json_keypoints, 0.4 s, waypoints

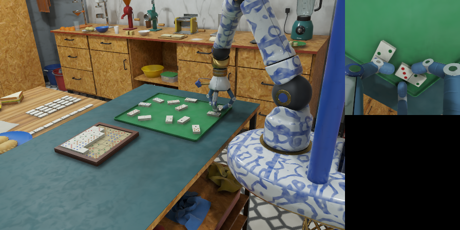R 386 -198 14, -2 9 -100, 11 -99 -9, 35, tips 0 -24 133, 23 13 132, -23 13 132. Base. Camera -110 892 546, 51 -75 -42, -84 -54 -5
{"arm": {"points": [388.7, -208.2, 133.8, 383.3, -170.1, 16.8, 389.3, -224.9, 11.8], "thumb": [0.0, -24.4, 132.5], "index": [22.6, 13.0, 132.3], "middle": [-23.1, 13.1, 132.3]}, "base": [0.0, 0.0, 0.000]}

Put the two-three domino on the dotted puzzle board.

{"arm": {"points": [388.8, -208.3, 131.9, 383.9, -173.4, 14.6, 389.2, -221.9, 10.2], "thumb": [0.0, -21.8, 132.5], "index": [18.2, 10.7, 131.9], "middle": [-18.7, 10.9, 131.8]}, "base": [0.1, -0.1, 0.000]}
